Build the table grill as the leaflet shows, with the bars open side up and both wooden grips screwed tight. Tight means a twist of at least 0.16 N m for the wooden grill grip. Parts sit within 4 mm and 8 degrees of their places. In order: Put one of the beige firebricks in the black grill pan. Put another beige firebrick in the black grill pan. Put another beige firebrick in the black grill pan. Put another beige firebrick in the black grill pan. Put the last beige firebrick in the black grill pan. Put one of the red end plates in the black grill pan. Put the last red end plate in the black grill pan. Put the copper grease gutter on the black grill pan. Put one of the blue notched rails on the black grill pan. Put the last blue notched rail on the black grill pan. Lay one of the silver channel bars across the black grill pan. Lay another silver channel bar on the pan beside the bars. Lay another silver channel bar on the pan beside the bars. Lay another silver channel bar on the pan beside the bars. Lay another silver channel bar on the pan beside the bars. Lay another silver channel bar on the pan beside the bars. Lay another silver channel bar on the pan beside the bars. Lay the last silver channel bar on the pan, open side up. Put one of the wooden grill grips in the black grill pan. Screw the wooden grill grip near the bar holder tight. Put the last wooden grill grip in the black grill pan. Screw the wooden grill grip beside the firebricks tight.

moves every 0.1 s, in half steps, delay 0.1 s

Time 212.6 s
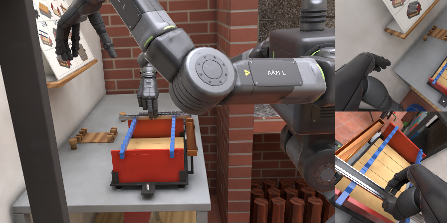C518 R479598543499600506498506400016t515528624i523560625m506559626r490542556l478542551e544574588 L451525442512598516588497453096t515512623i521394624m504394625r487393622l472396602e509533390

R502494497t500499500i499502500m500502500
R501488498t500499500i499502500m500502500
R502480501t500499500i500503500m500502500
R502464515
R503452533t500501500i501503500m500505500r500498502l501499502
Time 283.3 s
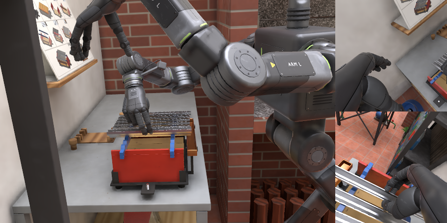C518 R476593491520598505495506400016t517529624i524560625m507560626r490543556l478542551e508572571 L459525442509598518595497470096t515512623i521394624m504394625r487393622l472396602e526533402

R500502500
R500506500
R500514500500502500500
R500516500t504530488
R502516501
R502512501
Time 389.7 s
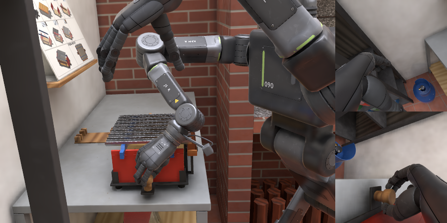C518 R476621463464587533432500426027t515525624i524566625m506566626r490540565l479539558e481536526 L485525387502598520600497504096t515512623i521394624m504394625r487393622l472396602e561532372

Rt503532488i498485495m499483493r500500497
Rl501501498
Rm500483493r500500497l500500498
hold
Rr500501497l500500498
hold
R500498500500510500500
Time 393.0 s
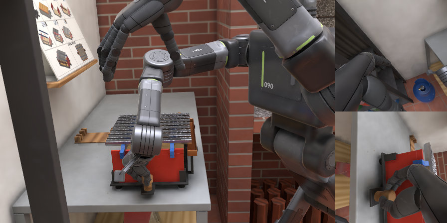C518 R474621462532588535427500568021t524531622i525564624m508571625r490543556l478541551e488546500 L485525387502598520600497504096t515512623i521394624m504394625r487393622l472396602e561533372

Rt489477501i500521501m499514500r500498506l501498505
R502502504t493480500i499522500r500499504
Rt499491500i499511500m499504500r500497504
Rt501499500i499501500r500498503l500501503
Rt502502501i500496501r500499503
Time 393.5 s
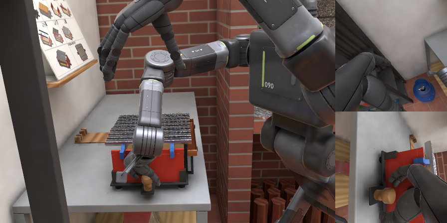C518 R475621463533587536427500568064t514507624i524588625m507585625r490540562l479539556e488547500 L485525387502598520600497504096t515512623i521394624m504394625r487393622l472396602e561533372

Rl500500503
Rr500500502
Rr500500502
R501496503r500501501
R501492503r500501501
R502484501
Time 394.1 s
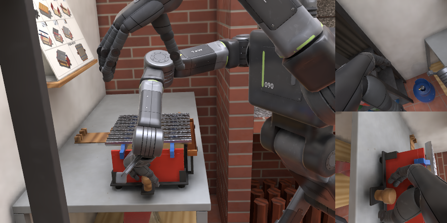C518 R475621463533587536426500568060t515509625i524584626m506585625r491539566l479539559e488547499 L485525387502598520600497504096t515512623i521394624m504394625r487393622l472396602e561533372

R503470502e498476499
R510454504e498456499
R521432501e499440502
R533416500e502426504
R550404499e510410499 Le499502502
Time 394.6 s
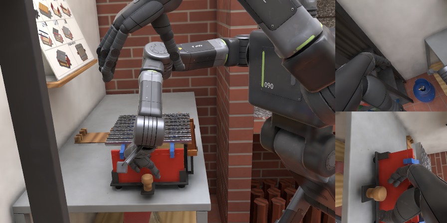C518 R477613463533587536426500568060t515509625i524584626m506585625r491540566l479539559e488539500 L485525387502598520600497504096t515512623i521394624m504394625r487393622l472396602e561533372

R564398500e518402495
R577400499e527400491
R587406498e531410491
R594414498e540412485
R599424496e543422484
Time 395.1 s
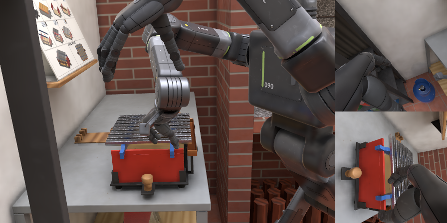C518 R495587462532588536426499568060t515509625i524584626m506585625r491540566l479539559e494511499 L485525387502598520600497504096t515512623i521394624m504394625r487393622l472396602e561533372

R596442497e543436480
R589462497e534460479
R570482497
R550494499e506504487
R525500502e496512495
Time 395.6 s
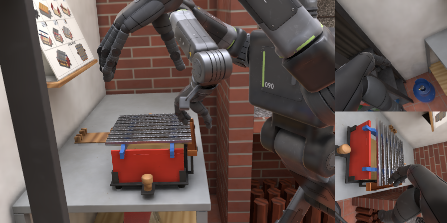C518 R514577461532588536426499567060t515509625i524584626m506585625r491540566l479539559e501502495 L485525387502598520600497504096t515512623i521394624m504394625r487393622l472396602e561533372

hold
hold
hold
hold
hold
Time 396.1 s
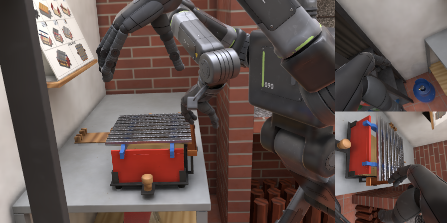C518 R517577461533587536426500568060t515509625i524584626m506585625r491540566l479539559e501503494 L485525387502598520600497504096t515512623i521394624m504394625r487393622l472396602e561533372

hold
hold
hold
hold
hold
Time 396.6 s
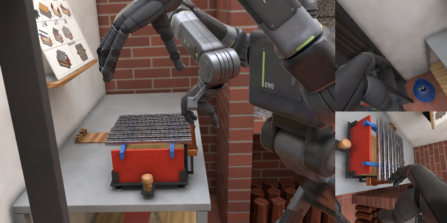C518 R517577461533587536426500568060t515509625i524584626m506585625r491540566l479539559e501503494 L485525387502598520600497504096t515512623i521394624m504394625r487393622l472396602e561533372

hold
hold
hold
hold
hold
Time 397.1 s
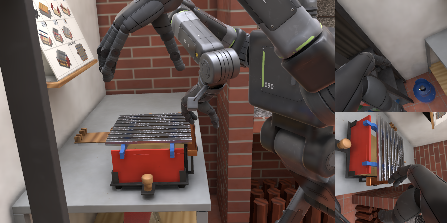C518 R517577461533587536426500568060t515509625i524584626m506585625r491540566l479539559e501503494 L485525387502598520600497504096t515512623i521394624m504394625r487393622l472396602e561533372

done
